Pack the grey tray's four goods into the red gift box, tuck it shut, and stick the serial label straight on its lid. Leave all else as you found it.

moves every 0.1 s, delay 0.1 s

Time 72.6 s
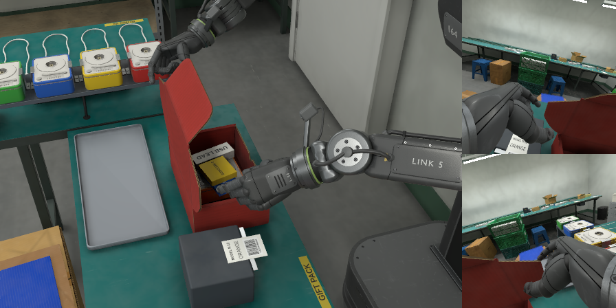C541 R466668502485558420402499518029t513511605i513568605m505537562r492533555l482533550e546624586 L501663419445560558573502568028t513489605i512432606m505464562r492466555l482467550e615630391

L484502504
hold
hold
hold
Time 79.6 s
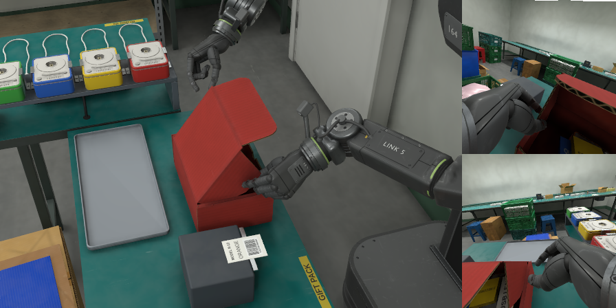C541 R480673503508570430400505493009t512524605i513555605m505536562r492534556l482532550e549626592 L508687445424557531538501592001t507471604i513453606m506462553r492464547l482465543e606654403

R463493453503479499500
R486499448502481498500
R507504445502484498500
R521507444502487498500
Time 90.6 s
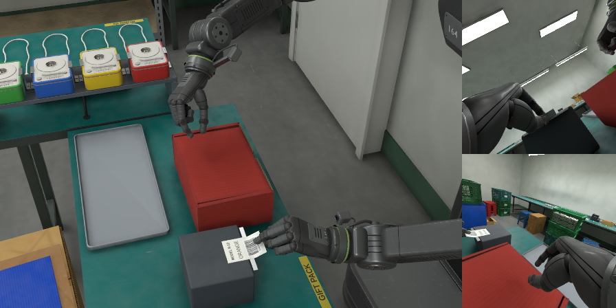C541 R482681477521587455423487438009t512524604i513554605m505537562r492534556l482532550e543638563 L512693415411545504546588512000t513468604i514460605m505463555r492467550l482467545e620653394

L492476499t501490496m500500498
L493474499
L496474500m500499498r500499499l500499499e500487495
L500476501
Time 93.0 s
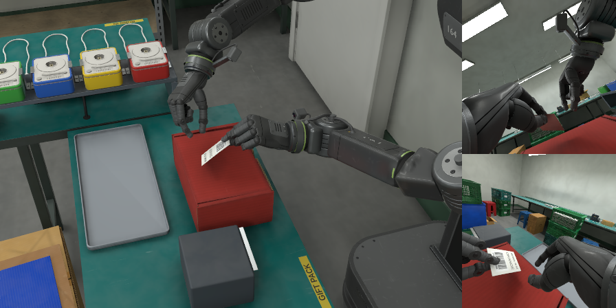C541 R482682477521587455423487438009t512524604i513554605m505537562r492534556l482532550e543638564 L498680468412547501546585527000t513466604i517459605m505462552r492464547l482465543e595659418

Li499511495
Li497512494
hold
hold
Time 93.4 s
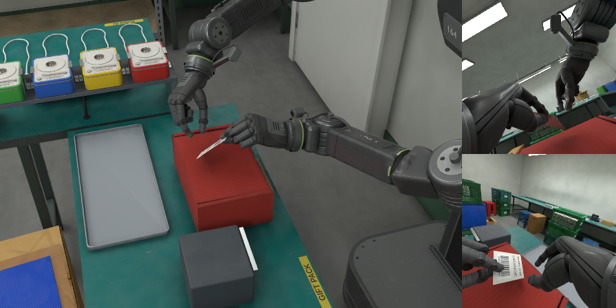C541 R482681477521587455423487438009t512524604i513554605m505537562r492534556l482532550e543638564 L497681469412548501546585527000t513466604i518459605m505462552r492464547l482465543e594660419

Lt506491496i499511495
hold
L502499499
Li501509496
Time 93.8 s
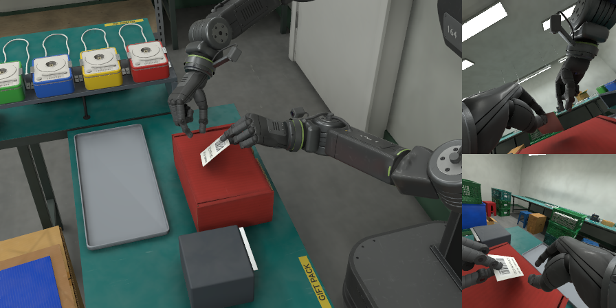C541 R482681477521587455423487438009t512524604i513554605m505537562r492534556l482532550e543638564 L497681469412548501546585527000t513467604i514459605m505462552r492464547l482465543e594660419

hold
L501499499
hold
hold
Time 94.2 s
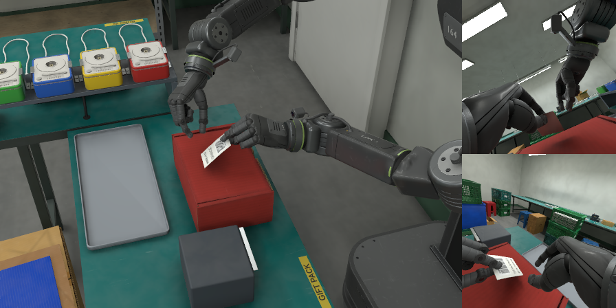C541 R482682477521587455423487438009t512524604i513554605m505537562r492534556l482532550e543638564 L497681469412548501546585527000t513467603i514459605m505462552r492464547l482465543e594660419

R501500498 L501501500502499500500
R502502495 L500503501505497500500
R503504490 L500506502508495501500
R505506486 L501508503510494501500
R506506482 L502510503509495501500
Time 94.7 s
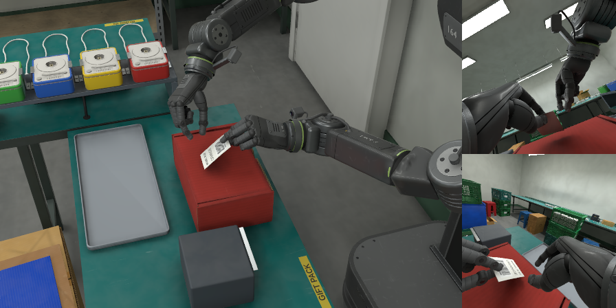C541 R482682475522587455423487438009t512524604i513554605m505537562r492534556l482532550e543639561 L497682469412547501545583533000t513467603i514459605m505462552r492464547l482465543e594662421

R506507481 L504511503506496500500
R506507481e501502480 L504510502e505514508
R506509482 L505510502e506514507
R506510486 L504508501
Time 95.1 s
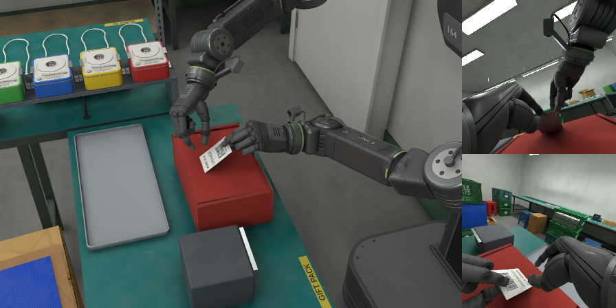C541 R483685470522587455423487438009t512524604i513554605m505537562r492534556l482532550e544639557 L498685470412547500543581540000t513467603i514459605m505462552r492464547l482465543e595665423

R505512489 L503507500
R504512493
R503511495
R502510498
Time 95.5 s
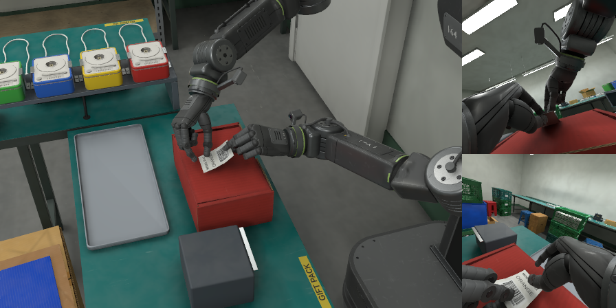C541 R484688466522587455423487438009t512524604i513554605m505537562r492534556l482532550e544641553 L498687470412547500543581540000t513467603i514459605m505462552r492464547l482465543e596668424

R502507499
R502505500
R502504501
hold
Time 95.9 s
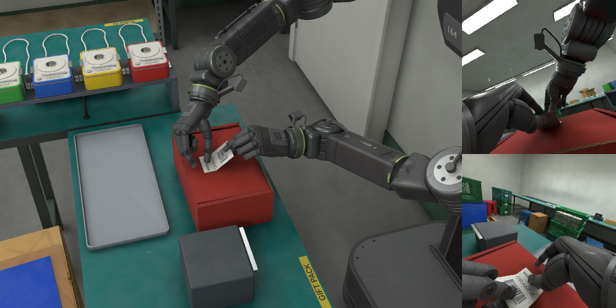C541 R484691465521587455423487438009t513524604i513554605m505537562r492534556l482532550e545643552 L498688470412547500543581540000t513467603i514459605m505462552r492464547l482465543e596668424

hold
hold
Rt498499500
hold
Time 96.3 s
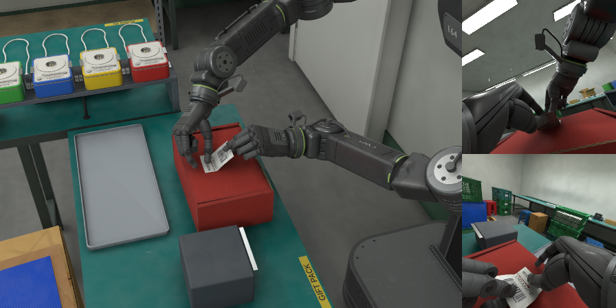C541 R484691466521587455423487438008t514525604i513554605m505537562r492534556l482532550e545643552 L498688470412547500543581540000t513467603i514459605m505462552r492464547l482465543e596668425

hold
R502502500t497499500
R502503500
Rt497498501
Rt496498501
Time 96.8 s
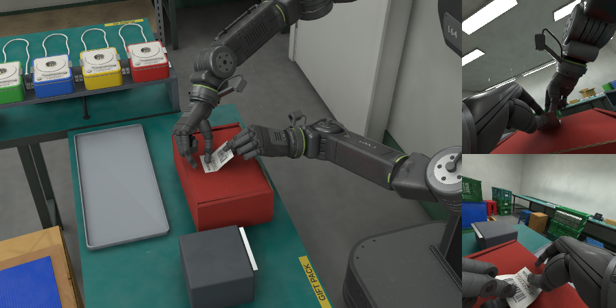C541 R484692465521587455423487438008t514525604i513554605m505537562r492534556l482532550e545643552 L498688470412547500543581540000t513467603i514459605m505462552r492464547l482465543e596668425

hold
hold
Rt495497500
hold
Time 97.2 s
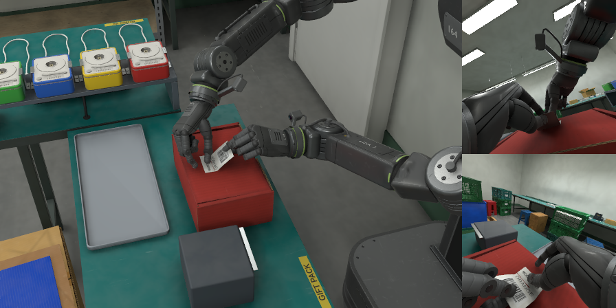C541 R484691466522587455423487438008t514525605i513554605m505537562r492534556l482532550e545643551 L498688470412547500543581540000t513467603i514459605m505462552r492464547l482465543e596668425

Lt500501500i500498501l501500500
Rt495497500 Lt499500500
Rt494497500 Lt500499500i500498501
Rt494497501 Lt500499500i499498501
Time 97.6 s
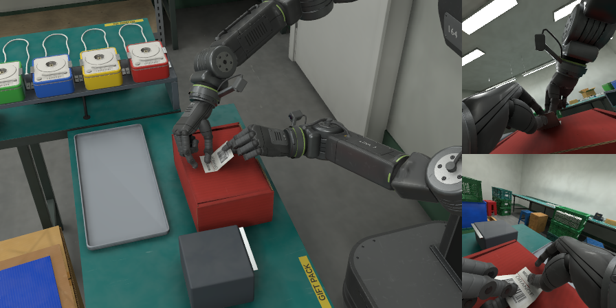C541 R484691465522587455423487438008t514525604i513554605m505537562r492534556l482532550e545643551 L499688470412547500543581540000t512468604i514457605m505462552r492464547l482465543e596668425

L501500500t501499500
Li500498501
Rt494496500 Li500498501
Rt494496500 Li500498501
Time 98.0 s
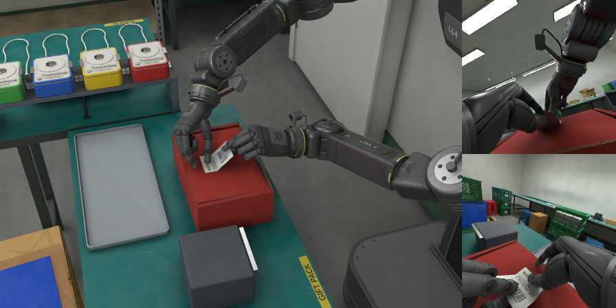C541 R484691465522587455423487438008t513525605i513554605m505537562r492534556l482532550e545643551 L499688470412547500543581540000t512467604i514455606m505462552r492464547l482465543e596668425

Li499498501
Rt494496500
Li499498501
hold
Rt494495500 Li500498501
Li500498501
Rt493495501
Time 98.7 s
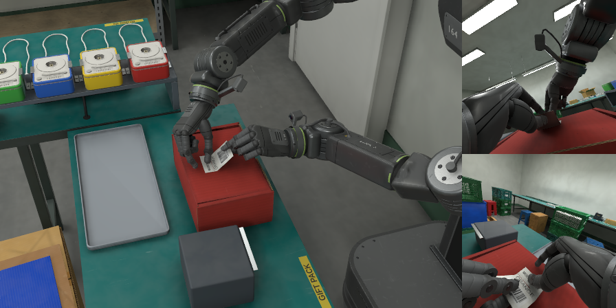C541 R484691465522587455423487438008t513524604i513554605m505537562r492534556l482532550e545643551 L499688470412547500543581540000t512467604i513452607m505462552r492464547l482465543e596668425

Li499498501
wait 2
Li500498500
Li500498500
Li500498500
Li499498500
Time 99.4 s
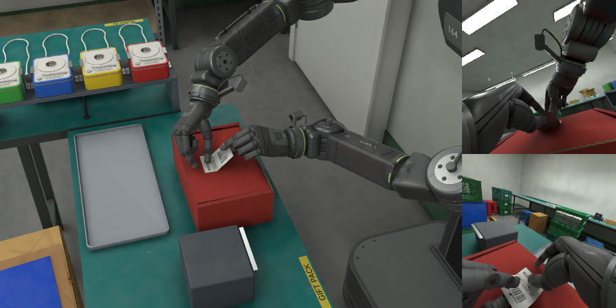C541 R484691465522587455423487438008t513525605i513554605m505537562r492534556l482532550e545643551 L499688470412547500543581540000t512467604i513448607m505462552r492464547l482465543e596668425

Li499498500
Rt493494500 Li499498500
L501499501i500498500
L502499501i500498500
L504498502i500498500
L505498502
L505498502
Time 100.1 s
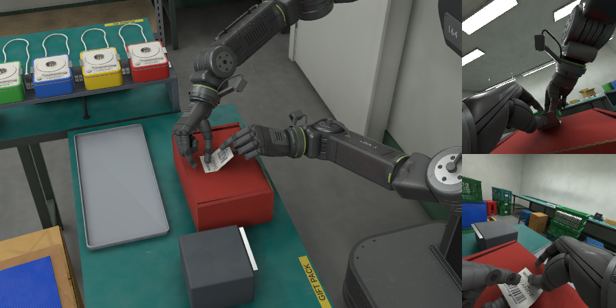C541 R484691465522587455423487438009t513524604i513554605m505537562r492534556l482532550e545643551 L499688470412547500543581540002t512468604i513445607m505462552r492464547l482465543e596668424

L505498502i500500499e505505500
L506497502e506508501
L506497502e507509501
L506496502
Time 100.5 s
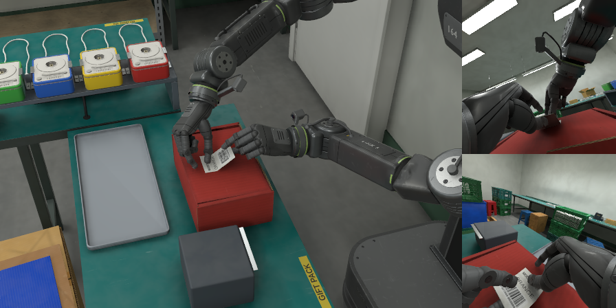C541 R484691465522587455423487438009t513524604i513554605m505537562r492534556l482532550e545643551 L500687470412547500543581540004t511470605i513445606m505462552r492464547l482465543e598670424

L506497502i500501500
L505497502
Rt493497500 L505499501i501498500
L505499502
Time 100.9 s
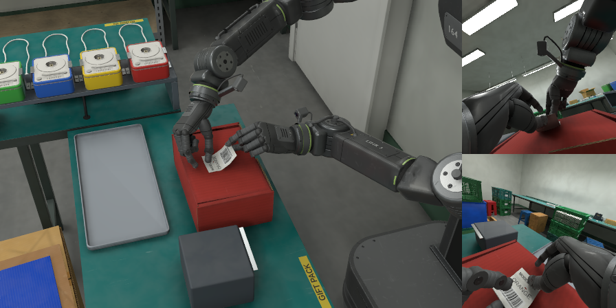C541 R485691465522587455423487438010t512523605i513554605m505537562r492534556l482532550e545643551 L502686471412547500543581540001t513467604i513445606m505462552r492464547l482465543e599671424

L506499502e505505500
Rt494498500 Li501497500e505506501
L503499501
Li502497500
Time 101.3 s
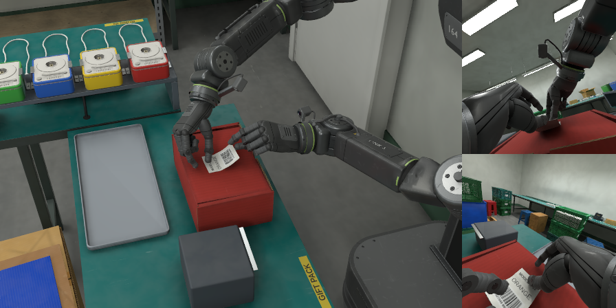C541 R485691465522587455423487438010t512523605i513554605m505537562r492534556l482532550e545643551 L503686472412547500543581540002t513467604i514443606m505462552r492464547l482465543e600672424

hold
Rt494498500
Li502500500
R501502500t494499500 L503499500
R501499500 L508498500
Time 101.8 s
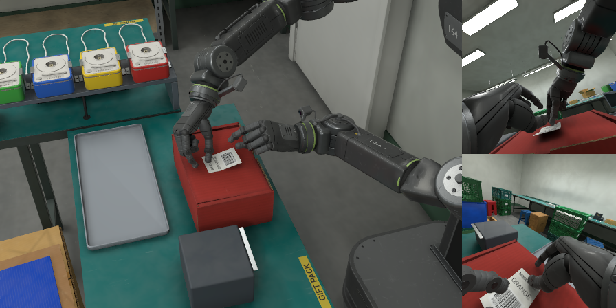C541 R485691465522587455423487438010t512523604i513554605m505537562r492534556l482532550e545643551 L504686472412547500543581540003t513467604i516440606m505462552r492464547l482465543e601672424

R503495500 L515495499e513508495
R505491502 L524492498e521513493
R511488504t496500500 L531489496e527516490
R520488506t502501500 L535488493e531516488
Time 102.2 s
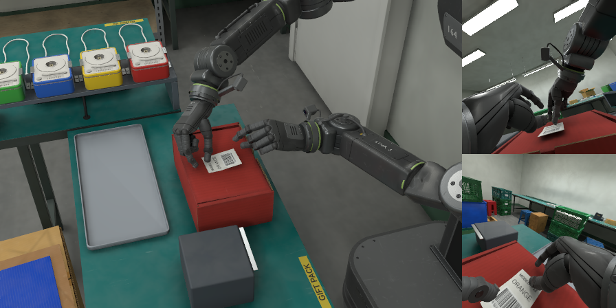C541 R485691465522587455423487438010t508522605i513554605m505537562r492534556l482532550e544642552 L507685471412547500543581540003t513467604i517440606m505462552r492464547l482465543e604674423

R526491507t505502500 L535488489e533514487
R531496508 L533488485e534512487
R529500507t504501500 L529489485e531510488
R524502506 L523491487e526508491
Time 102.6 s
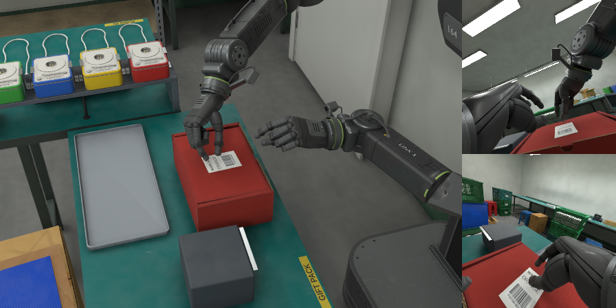C541 R491688467521587455423486438009t511523605i513554605m505537562r492534556l482532550e543637561 L518681468412548500544580540003t513467604i517440606m505462552r492464547l482465543e614679418

R516502504 L516494491e518506494
R509500503
L504498498
hold
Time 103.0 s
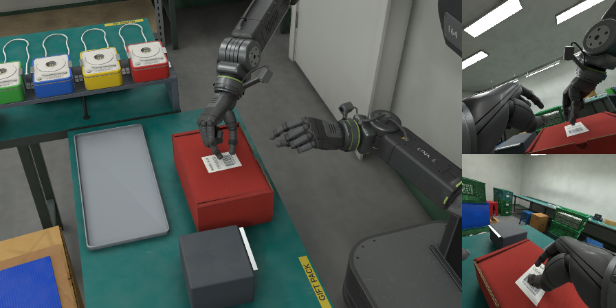C541 R497688469521587455423486438009t513524605i513554605m505537562r492534556l482532550e543635565 L524679465412547500543581540003t513467604i517440606m505462552r492464547l482465543e621681416

hold
R503504501
R503508501
R503510502
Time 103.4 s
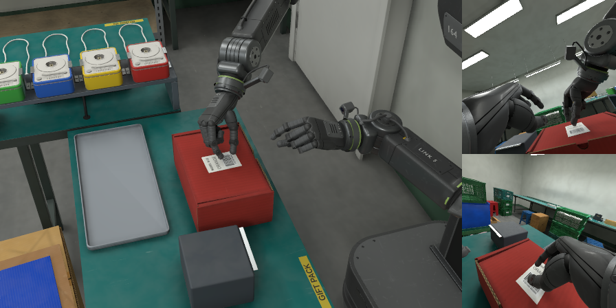C541 R497689469521587455423487438009t513524605i513554605m505537562r492534556l482532550e543635565 L524679465412547500543581540003t513467604i517440606m505462552r492464547l482465543e621681416

R502508501
hold
R502503500500501500500
R502501500500502500500
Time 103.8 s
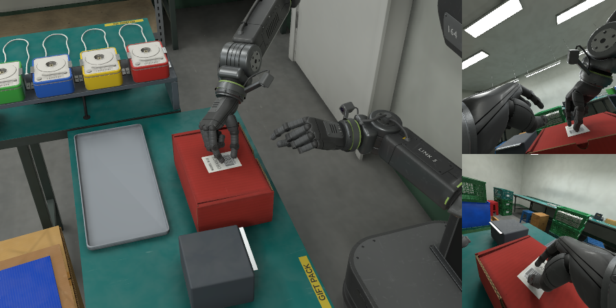C541 R498691469521587455423487438009t513524605i513554605m505537562r492534556l482532550e543637565 L524679465412547500543581540003t513467604i517440606m505462552r492464547l482465543e621681416

R502501500500503500500
R502500499500503500500
R502500499500503500500e499492497
R502500499500503500500t499500500
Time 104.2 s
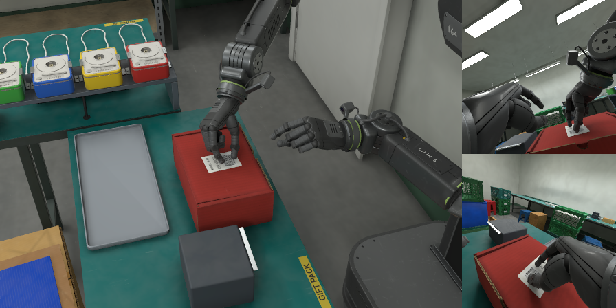C541 R498692469520587454421487440009t513524605i513554605m505537562r492534556l482532550e543635565 L524679465412547500543581540003t513467604i517440606m505462552r492464547l482465543e621681416

R502500499500503500500
hold
hold
hold
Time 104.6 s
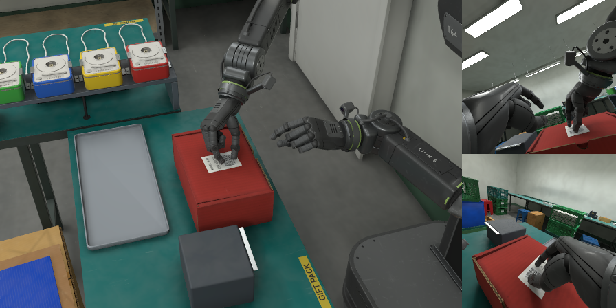C541 R498692469519587454419487442009t513524605i513554605m505537562r492534556l482532550e543633565 L524679465412547500543581540003t513467604i517440606m505462552r492464547l482465543e621681416

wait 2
R501502500
hold
R502503500
R501502499t499499500
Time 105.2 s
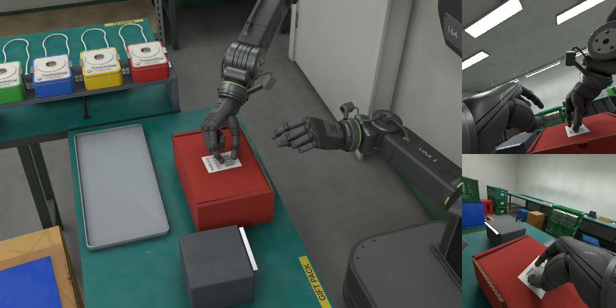C541 R498692469519587454419487442008t513524604i513554605m505537562r492534556l482532550e543633565 L524679465412547500543581540003t513467604i517440606m505462552r492464547l482465543e621681416

R500497499
R498493498
R490491496
R484491495
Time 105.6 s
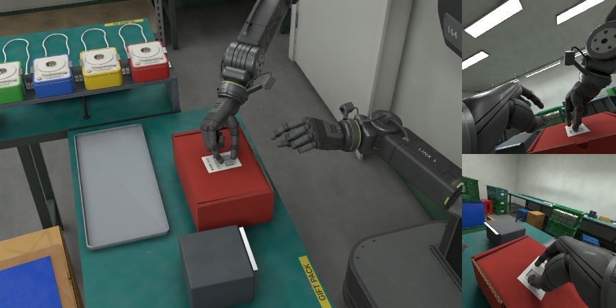C541 R497691468519587454419487442009t512524604i513554605m505537562r492534556l482532550e543633564 L524679465412547500543581540003t513467604i517440606m505462552r492464547l482465543e621681416

R485498495
R490504497
R496508498t501500500
R499507500
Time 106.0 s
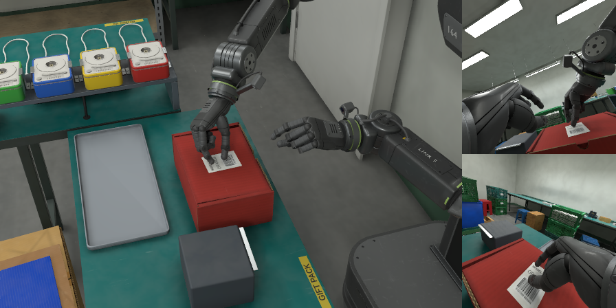C541 R493691467519587454419487442009t512524604i513554605m505537562r492534556l482532550e543636561 L524679465412547500543581540003t513467604i517440606m505462552r492464547l482465543e621681416

R500504500
hold
R501502500t499500500 L501500500
hold
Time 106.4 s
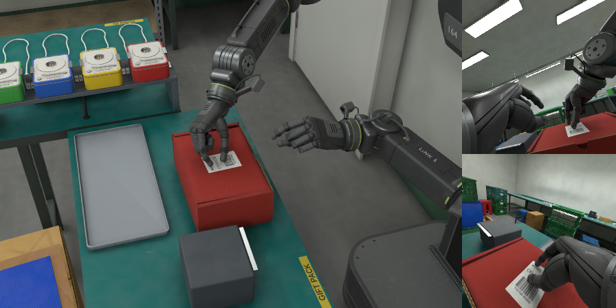C541 R492692467519587454419487442009t514524604i513554605m505537562r492534556l482532550e543637560 L524679465412547500543581540003t513467604i517440606m505462552r492464547l482465543e621681416

Rt498500500
hold
Rt497500500
hold
R502499500t497494500i500507500 L502498499t500515501i496499500m500501510r500502508l500502507
R502494500t497486500i500512500 L506496496t500521501i497494500
R503486503t497478499i500517500 L511493492t500524500i496488499
R505476508t497473498i500517500e498481512 L516490487t500521500i498485500r500500503l500500502
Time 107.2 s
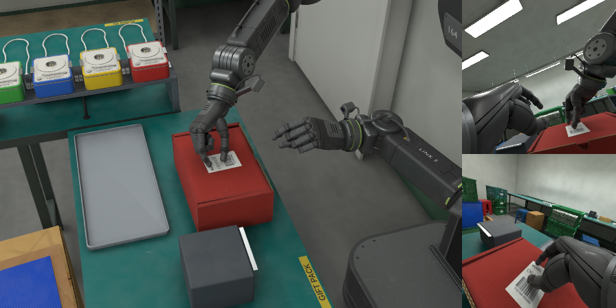C541 R492691467519587454419487442015t513521604i513560605m505537562r492534556l482532550e543637560 L524679464412547500543581540013t513477605i515439606m505464559r492466552l482467548e621681415

R510470520t500486499 L520487485
R516469535t501496500 L522486483
R522471548t502503501 L523486483
R525472557t501503501 L523486483
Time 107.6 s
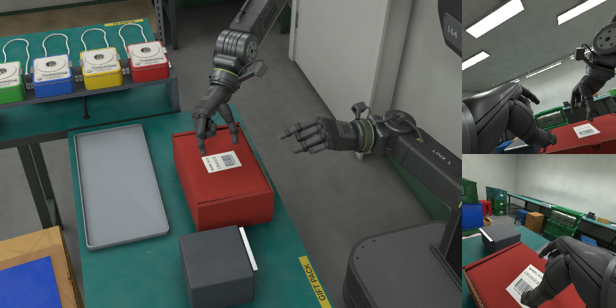C541 R494684471519587454419487443045t511499604i513576605m505537562r492534556l482532550e543630567 L530676460412547500543581540041t513497605i513424606m505463562r492466555l482467550e626679410

R527473561 L521487485i500500499
R528473562e522481564 L518488487
R526476557t500501500 L513492491
R523480547 L507495495
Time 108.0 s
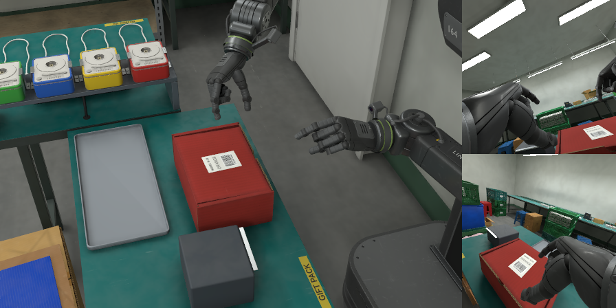C541 R501675490518587453419486443042t512502604i513576605m505537562r492534556l482532550e547623588 L536671455412547500543581540042t513498605i513424605m505463562r492466555l482467550e632675405

R517486533
R510492519 L501499499
hold
hold
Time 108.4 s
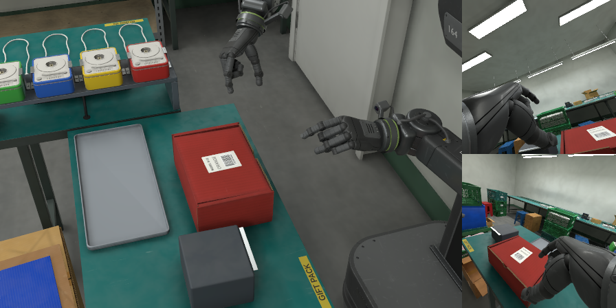C541 R507670502518587453419486443041t512502604i513576605m505537562r492534556l482532550e554620601 L538670453412547500543581540042t513498605i513424605m505463562r492466555l482467550e634675403

hold
hold
hold
hold
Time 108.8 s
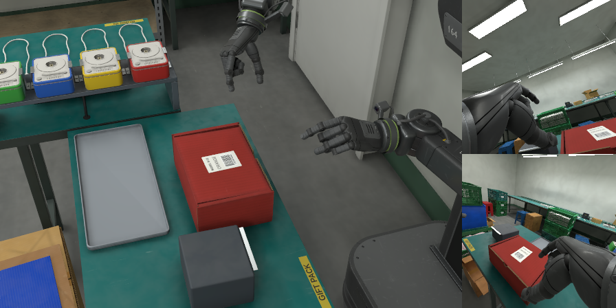C541 R507670503519587454419487443041t512502604i513576605m505537562r492534556l482532550e554620601 L538670453412547500543581540042t513498605i513424605m505463562r492466555l482467550e634675403

hold
hold
hold
hold
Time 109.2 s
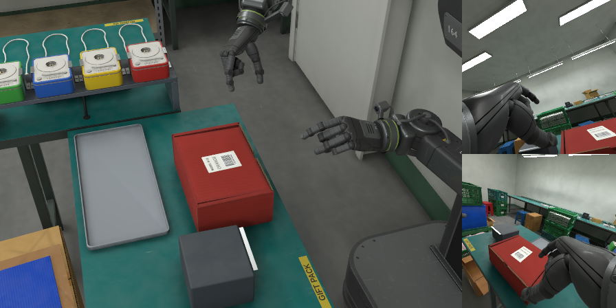C541 R507670503519587454419487442041t512502604i513576605m505537562r492534556l482532550e554620601 L538670453412547500543581540042t513498605i513424605m505463562r492466555l482467550e634675403

hold
hold
hold
hold
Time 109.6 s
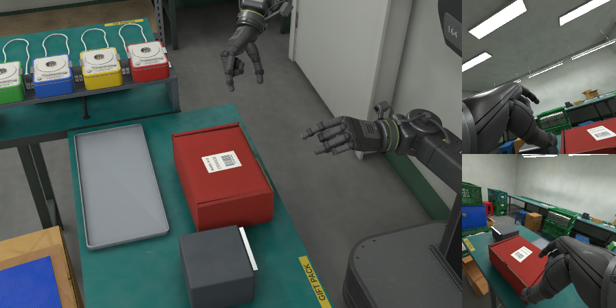C541 R507670503519587454419487442041t512502604i513576605m505537562r492534556l482532550e554620601 L538670453412547500543581540042t513498605i513424605m505463562r492466555l482467550e634675403

done
